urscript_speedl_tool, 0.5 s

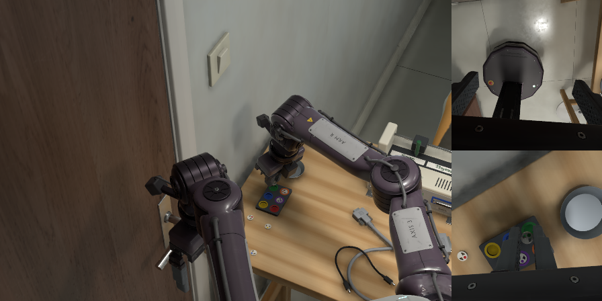R 65 1394 1221, -16 97 20, 78 0 62, 14. L -73 1053 742, 0 100 0, 61 0 79, 110. Camera 1439, -3 73 69, 100 4 0

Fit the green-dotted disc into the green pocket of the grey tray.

speedl(in_tool([0.006, 0.007, 0.012, 0.00, 0.02, 0.00]), a=5) # right
rq_move(230) # right
speedl(in_tool([0.000, 0.000, 0.000, 0.00, 0.00, 0.00]), a=5) # left
rq_move(0) # left
